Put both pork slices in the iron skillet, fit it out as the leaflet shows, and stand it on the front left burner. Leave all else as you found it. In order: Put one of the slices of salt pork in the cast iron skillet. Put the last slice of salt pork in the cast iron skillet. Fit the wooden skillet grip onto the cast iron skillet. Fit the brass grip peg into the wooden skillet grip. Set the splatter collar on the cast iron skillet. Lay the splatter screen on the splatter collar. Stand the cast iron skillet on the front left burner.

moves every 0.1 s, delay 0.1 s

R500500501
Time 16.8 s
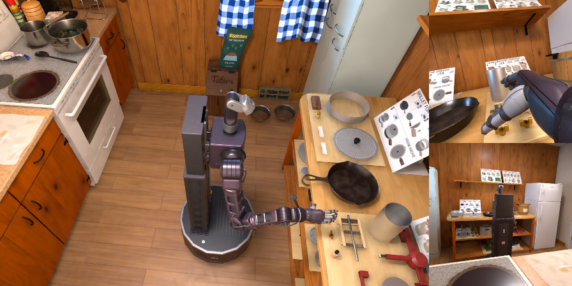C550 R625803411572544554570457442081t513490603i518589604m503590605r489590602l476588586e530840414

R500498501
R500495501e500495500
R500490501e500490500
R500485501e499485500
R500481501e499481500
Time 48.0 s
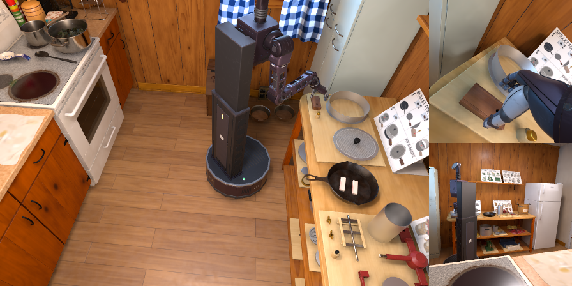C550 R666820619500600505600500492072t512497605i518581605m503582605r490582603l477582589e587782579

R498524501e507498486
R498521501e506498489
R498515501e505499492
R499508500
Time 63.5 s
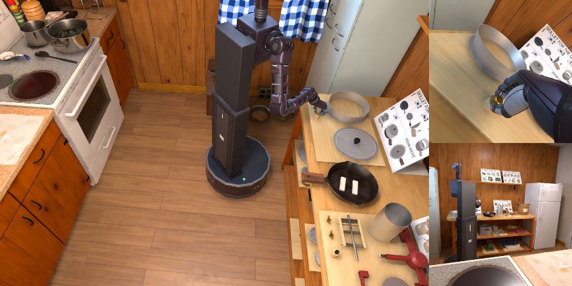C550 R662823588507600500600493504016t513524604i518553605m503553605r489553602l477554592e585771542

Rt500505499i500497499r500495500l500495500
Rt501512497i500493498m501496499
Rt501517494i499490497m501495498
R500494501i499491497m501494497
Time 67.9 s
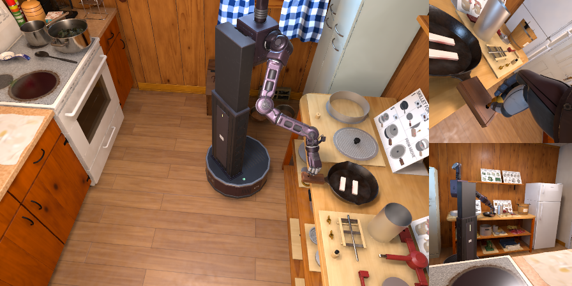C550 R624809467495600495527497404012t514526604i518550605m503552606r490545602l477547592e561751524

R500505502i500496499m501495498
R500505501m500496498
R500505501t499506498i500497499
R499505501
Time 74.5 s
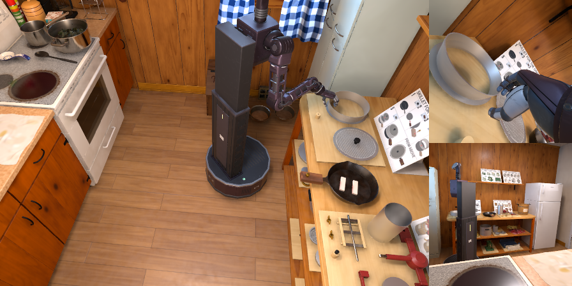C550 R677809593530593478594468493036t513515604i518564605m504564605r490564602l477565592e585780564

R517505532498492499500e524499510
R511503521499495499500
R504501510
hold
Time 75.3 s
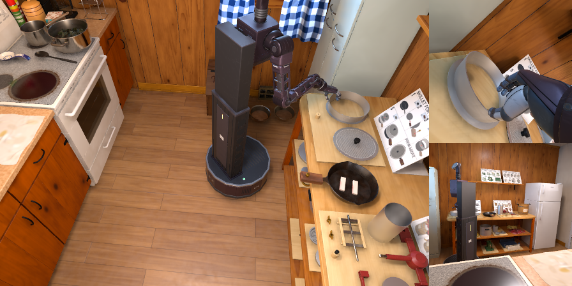C550 R684811605533592479594467503036t513515604i518564605m504564605r490564602l477565592e594780570

R498520502
R497526503
R497527504
R498523504e503500501
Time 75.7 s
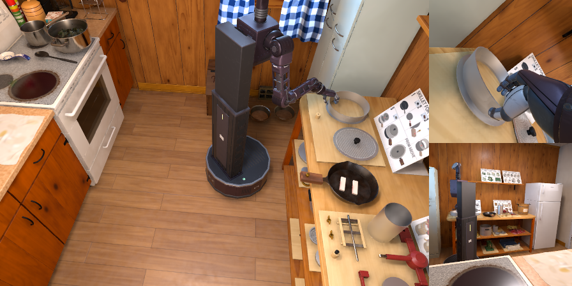C550 R683820605534592479594467504036t513515604i518564605m504564605r490564602l477565592e593780571

R499517503e504499498
hold
R499503501
hold
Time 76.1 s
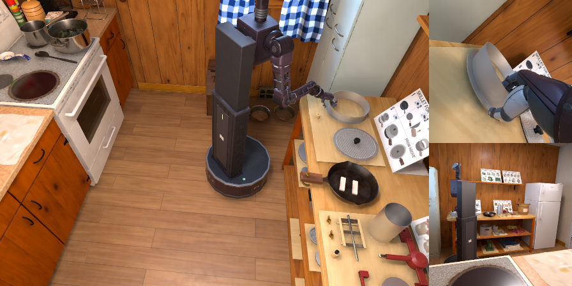C550 R683826606534592479594467504036t513515604i518564605m504564605r490564602l477565592e594780572

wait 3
R499499500
hold
R499500500
R499500500
hold
Rt500502500i500498500m500497500r500498500l500499500
Rt500505500i500495500m500495500r500496500l500497500
Rm500495500r500496500
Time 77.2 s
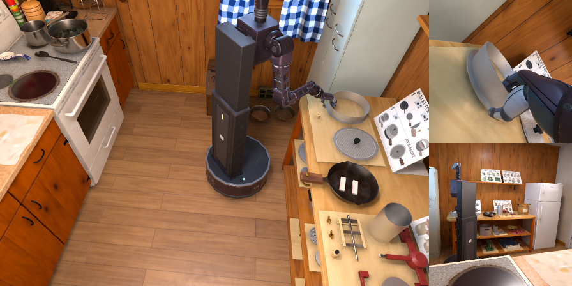C550 R683826606534592479594467504036t513515604i518563605m504563605r490563602l477565592e594780571

Rt500504500i500496500m500495500r500496500l500497500
Rt500504500i500496500m500495500r500496500l500496500
Ri500496500m500495500r500496500
Rt500504500i500496500m500495500r500496500l500496500
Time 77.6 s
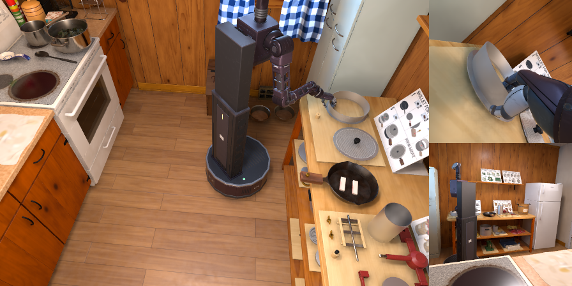C550 R683826606534592479594467504025t513520604i518558605m504557605r490558602l477562592e594780571

Rt500504500i500496500m500495500r500496500l500496500
Rt500504500i500495500m500495500r500496500l500495500
Rt500504500i500495500m500495500r500496500l500495500
Rt500504500i500495500m500494500r500496500l500495500
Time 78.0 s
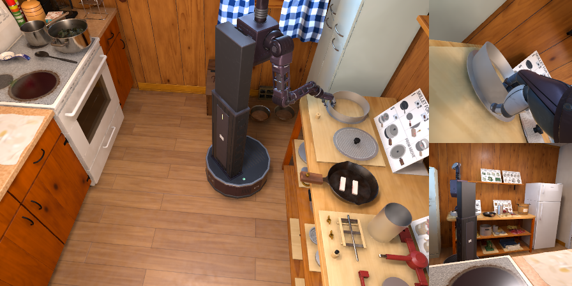C550 R683826606534592479594467504015t513525604i518553605m504551606r490553602l477557592e594780571

Rt500504500i500495500m500494500r500496500l500494500
Rt500504500i500495500m500494500r500496500l500494500
Rt500504500i500495500r500496500l500494500
Rt500504500i500495500m500499499r500496500l500494500
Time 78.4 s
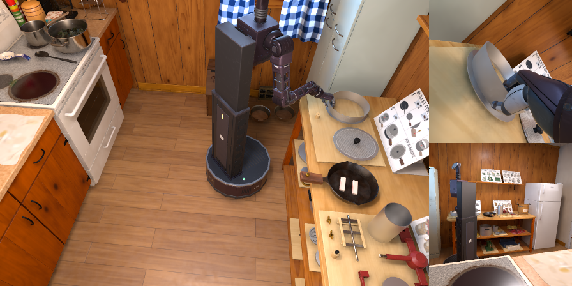C550 R683826606534592479594467504004t513529604i518547605m504545606r490549602l477550592e594780571

Rt499504500r500496500l500499499
Rt500503499i500498499m500498499r500492500l500498499
Rt502517493i499491496m500494498l500498499
Rt504528485i498485492m500490496r500496498l500498500
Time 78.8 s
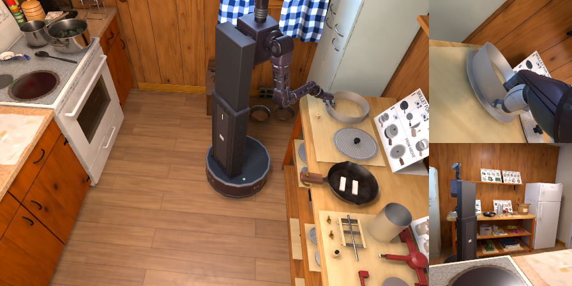C550 R683825606534592479594467504000t513531605i518544606m504544605r490544602l477547592e594780571

Rt505534479i498482490m501490494r501494497
Rt505533480r501493496l501498499
Rm503490495r501494497l501497499
Rm503490495
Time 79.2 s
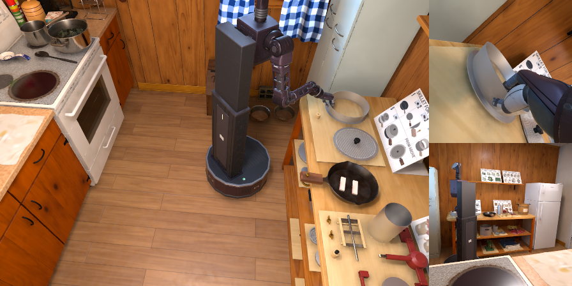C550 R683826606533592479594467505000t513533604i518542605m501542605r489542603l477546592e594780571

R500495500i498482491r502494497l500498500
R499490500501501499500m503490494
R499482500501501496500
R498475501500500492500
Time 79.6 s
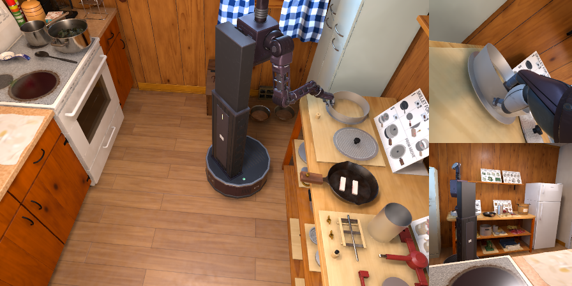C550 R683824606534592480594467504000t513533604i518542605m502541605r490542602l477545592e594780571

R498471501500500490500
R498467501500500489500
R498470501500500489500
R498478501500500491500
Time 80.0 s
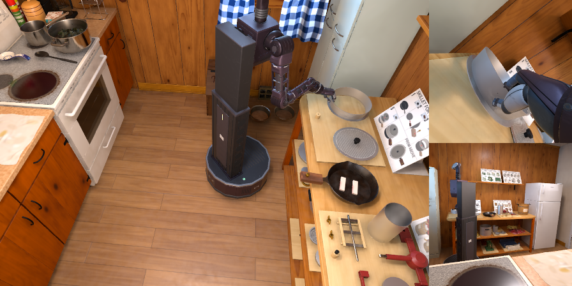C550 R683813606543588480590457504000t513532604i517542605m503540605r490541602l477546592e591781569

R499487501
R499494501500500497500
hold
hold
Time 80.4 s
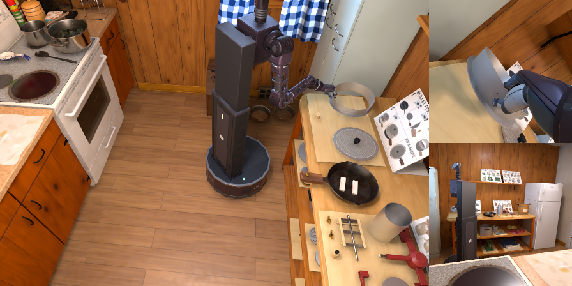C550 R682807606549585481587451504000t513532604i517542605m503540605r490541602l477545592e589781568

R498496491499503498500
R496493479499505499500e496498489
R495491466500508499500t504534481i498483492l500497499e493497483
R494490458500510499500e490496481
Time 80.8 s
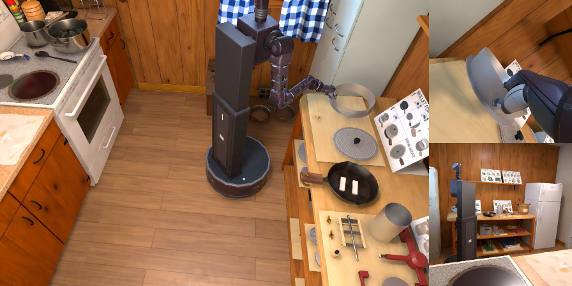C550 R682806602548585479587451501000t513532604i517542605m503540605r490541602l477546592e588780567

R492490451499512499500e488495481
R492491448499513499500e487495480
R492492447499513499500e488494481
R492492447499513499500e489493482
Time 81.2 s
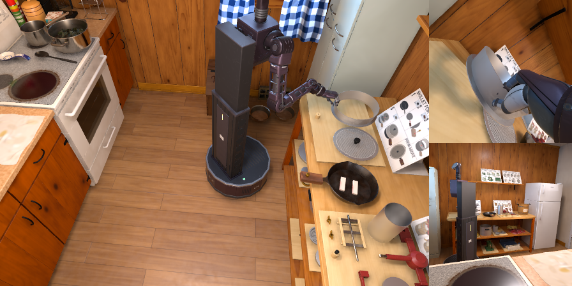C550 R679803582544585472587452487000t513531604i518542605m503540605r490541602l477545592e584778558

R492493446499514500500e490493482
R492495447499514500500e491493483
R492497446499514499500
R492498446499513499500
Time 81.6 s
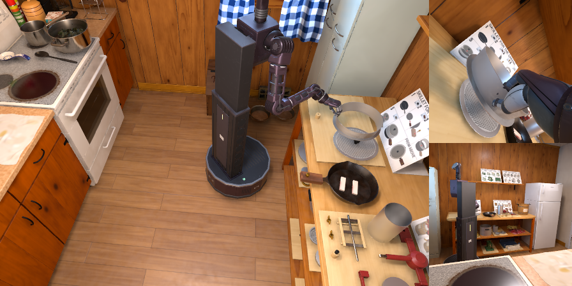C550 R676801559536586464583453471000t513531604i518542605m503540605r490541602l477545592e580775550

R492499446499513500500
R493500446499513500500
R493502447498513500500e499493488
R493503447498513500500e500493488
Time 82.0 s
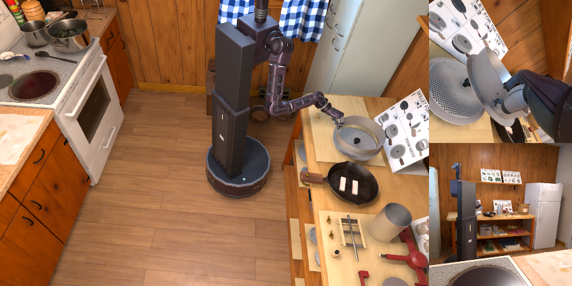C550 R674802536528587459577454456000t513531604i518542605m503540605r490541602l477545592e578772545

R492504447498513500500e502494489
R492505446498513500500e504495491
R492505447499514500500e507495492
R493505448499513499500e510494492
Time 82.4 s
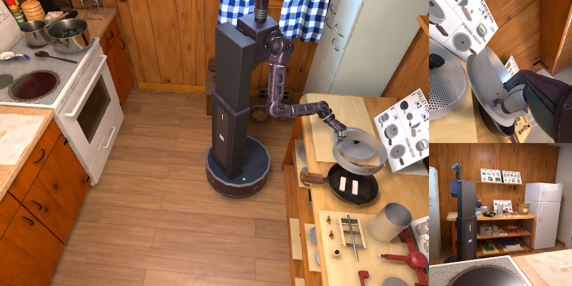C550 R671804513518587454569455443000t513531604i518542605m503540605r490541602l477545592e578770540

R494505453498512500500e511495493
R495504460498510500500e512496494
R496502471498508500500
R497500480498505500500
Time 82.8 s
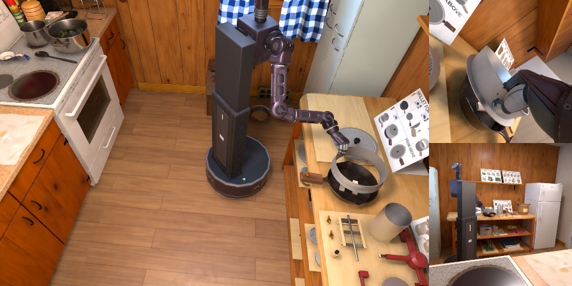C550 R668807493510587452558456432000t513531604i518542605m503540605r490541602l477545592e583767536

R498499491
hold
hold
R500498502498500499500
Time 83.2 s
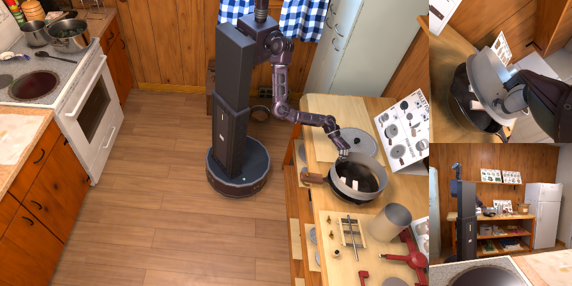C550 R667808487507587451555456429000t513531604i518541605m503540605r490541602l477545592e584766535

hold
R500498502498500499500
hold
R500498502498500499500
hold
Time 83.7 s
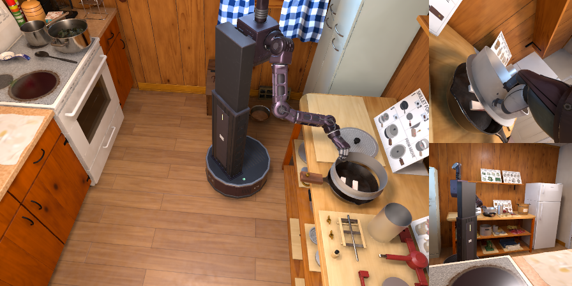C550 R667808487507587450555455430000t513531604i518542605m503540605r490541602l477545592e584767536

hold
R499498501498500499500
hold
R499503501499500499500
R499512501500501499500t503534480i498483491m501492495l501497499
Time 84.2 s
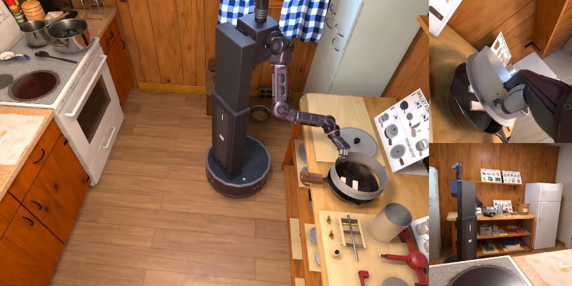C550 R667808487508586450555455430000t513531604i518542605m503540605r490541602l477545592e584767536

R498518501501501499500
R498517501i498484491m500493496
R499513502i499485492m497496498
R499509502
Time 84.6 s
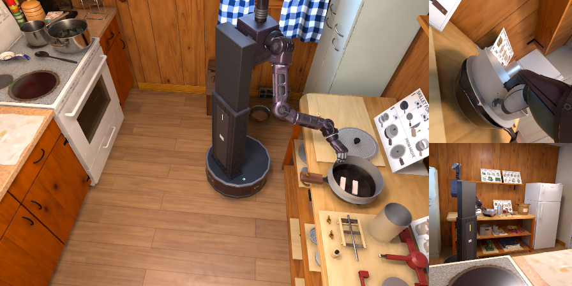C550 R667815487507587452554456428000t513532604i517541605m504540605r490541602l477545592e586768538

R499505501499500500500i499484492m501491495r501495497
hold
hold
Rm498494497
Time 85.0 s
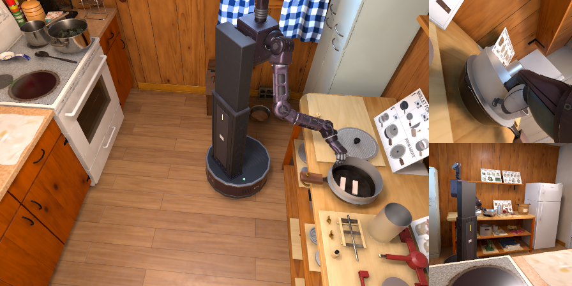C550 R667817487507587452555456429000t513532604i517542605m507540605r490541602l477545592e586769539

hold
R499499501500500500500t501518493i500492497m498497499r500497499l500499500
Rt500499500i500499500m501499500r500499500l500499500
R500498500t500498500i500502500m502501500r500502500l500502500
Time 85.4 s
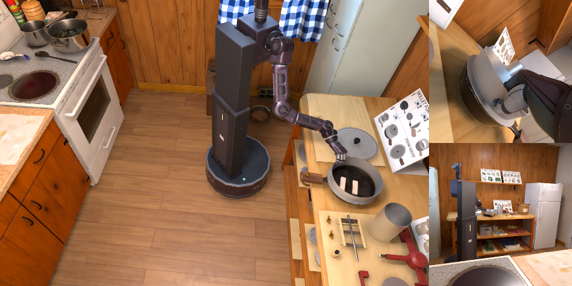C550 R667817487507588453555457429000t513532604i518542605m504541606r490542602l477545592e586769539

R500497501t500496499i500505500m503504499r500504500l500503500
R500492501t500492499i500512499m503515501r500514500l500515500
R499483501t500479499i501526501m502526502r500523500l500518500
R502472504500499501500t500478500i501524500m499524500r500525500l500520500e494492488
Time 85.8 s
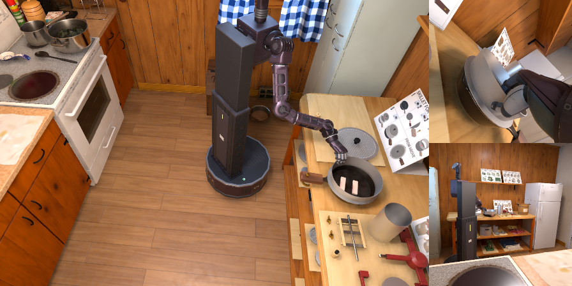C550 R667815487507587452555456429012t513525604i518549605m508550606r490549602l477553593e586769538

R507463509501496502500t499486500i500517500m498514499l500514500e495489485
R514467517501492504500m498506498l500510499e501488486
R522481525501488506500m497503499e508491490
R527494531501485507500e514493492
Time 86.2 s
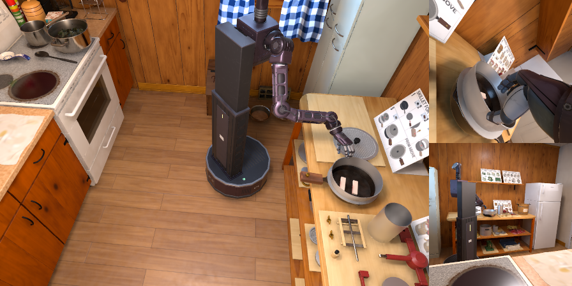C550 R670803492507588454562459433049t512508604i518570605m506569605r490571602l477571592e584765533

R529500533502484507500t500500501m498501500
R528502532502484507500
R528503532502483507500
R529505534502483508500
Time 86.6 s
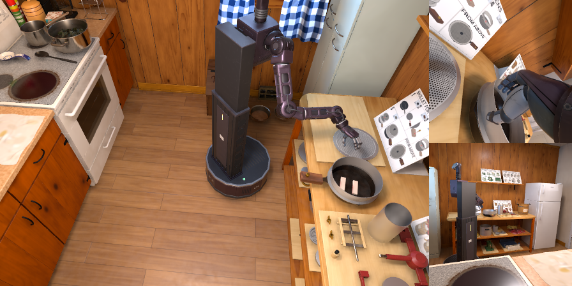C550 R682803505508590457579468448051t512507605i518570605m504571605r490571602l477573592e591762531

R530507535502484508500
R531510535502484507500
R532513536502484507500
R531515536502484507500
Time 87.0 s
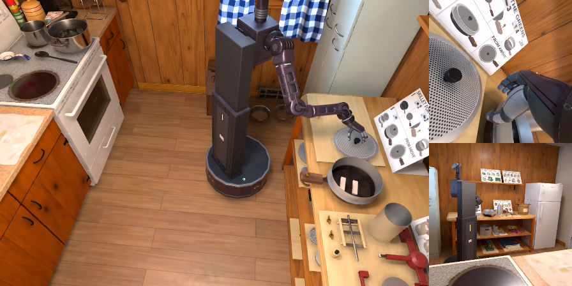C550 R695806519508592461592478468050t512508605i518570605m504571605r490571602l477573592e601761532

R530516534501486506500
R525514529501488505500
R518511522501491504500
R510506513501495502500
